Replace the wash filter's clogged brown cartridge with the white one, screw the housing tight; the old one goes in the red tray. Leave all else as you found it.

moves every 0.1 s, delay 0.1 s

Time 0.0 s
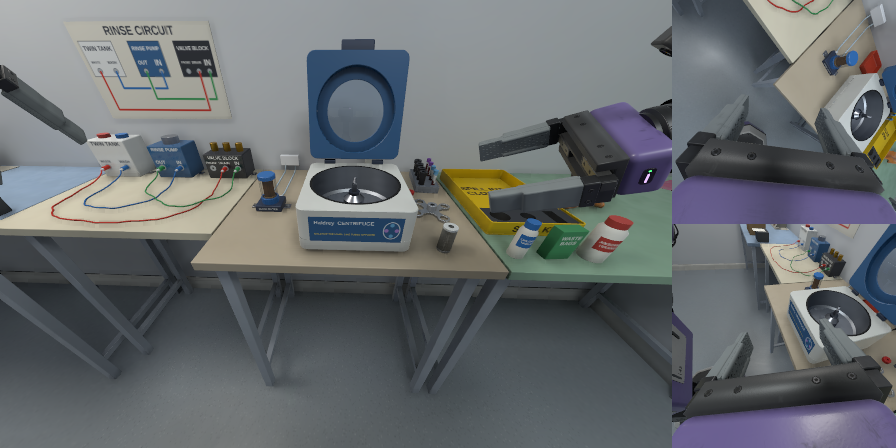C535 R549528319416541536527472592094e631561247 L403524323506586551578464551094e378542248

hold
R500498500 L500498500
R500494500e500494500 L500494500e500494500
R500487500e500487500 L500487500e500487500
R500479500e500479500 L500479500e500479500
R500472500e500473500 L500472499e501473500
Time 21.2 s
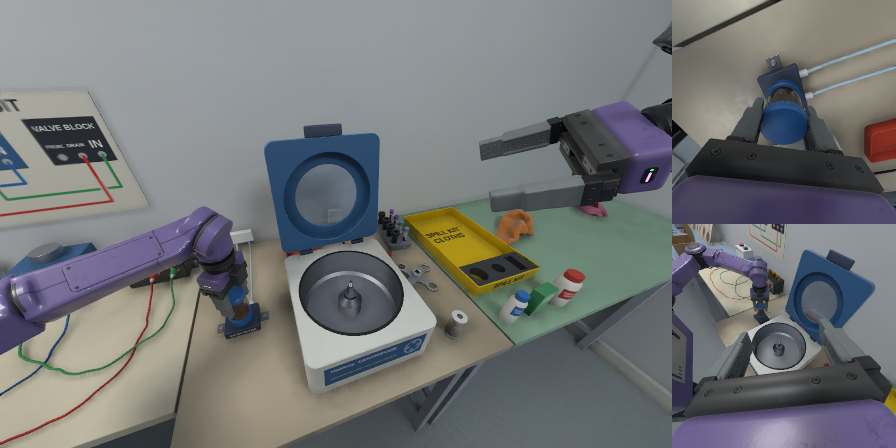C535 R549528319416541536527472592094e631561247 L439618334500600500509500600055e381567274

L501499500500428500500
L501499500500432500500
L501499500500440500500
L501500500500459500500
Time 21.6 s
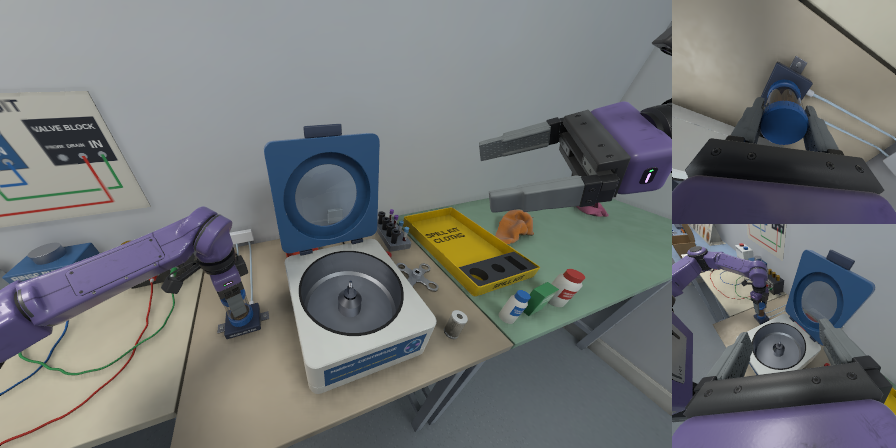C535 R549528319416541536527472592094e631561247 L439618334500600500434500575055e381571274

L501500500500478500500
hold
hold
hold
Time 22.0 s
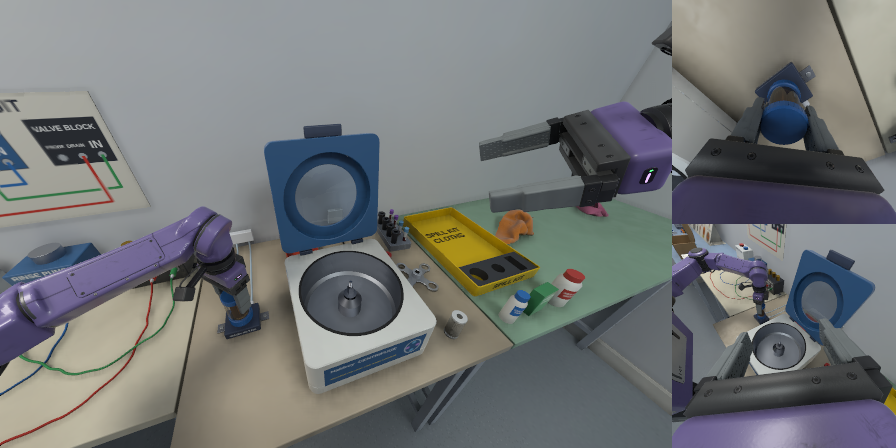C535 R549528319416541536527472592094e631561247 L439618334500600500412500547055e381572275

hold
L501500500500511500510
L501500500500523500500
L500500500500542500500
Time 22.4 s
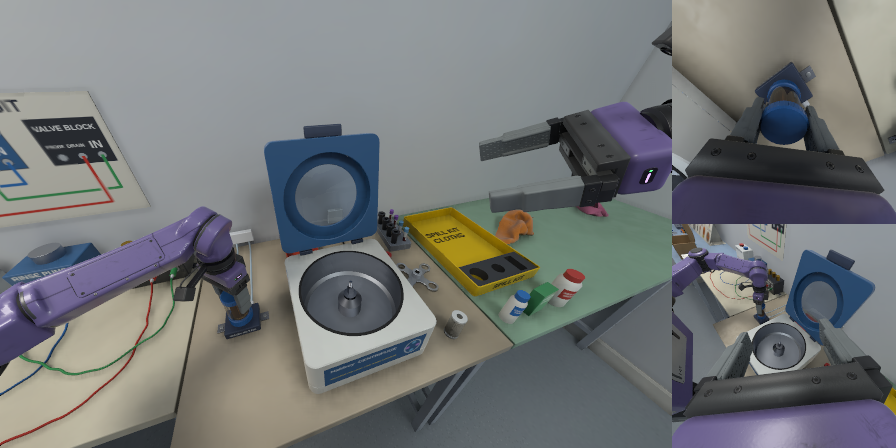C535 R549528319416541536527472592094e631561247 L439618334500600500412500548065e381572275

L500500500500556500500
L499500499500566500500
L500499500500570500500
L500500500500572500500
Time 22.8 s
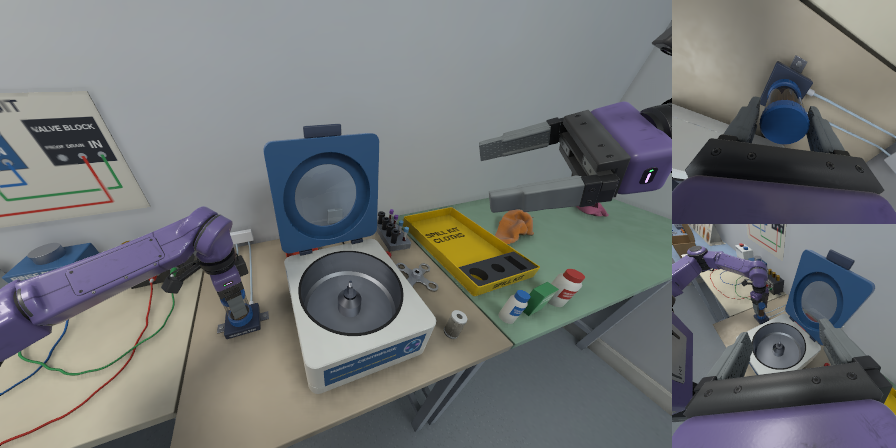C535 R549528319416540536527472592094e631561247 L439618334500600500450500587065e381570274

L500500500500572500500
L500500500500572500500
L500500499500572500500
L500499500500572500500e500496499
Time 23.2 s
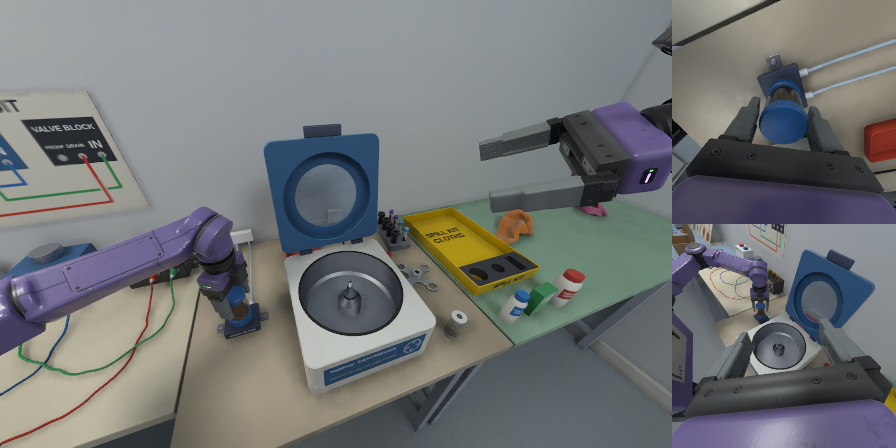C535 R549528319416540536527472592094e631561247 L439618334500600500529500596065e381567274

L500500500500572500500
L500500500500572500500
L500500500500572499500
L500500500500572499500
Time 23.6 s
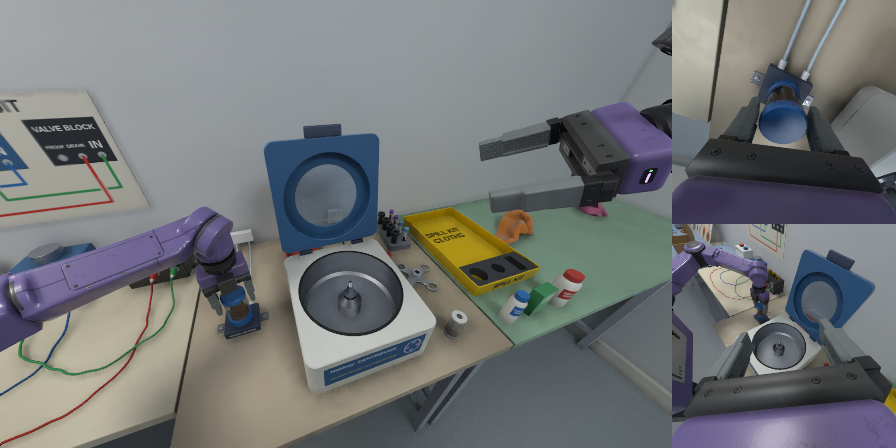C535 R549528319416540536527472592094e631561247 L439618334500600500589500545065e381565274

L500499500500572500500
L500500500500572500500
L500500500500572500500
L500500500500572500500
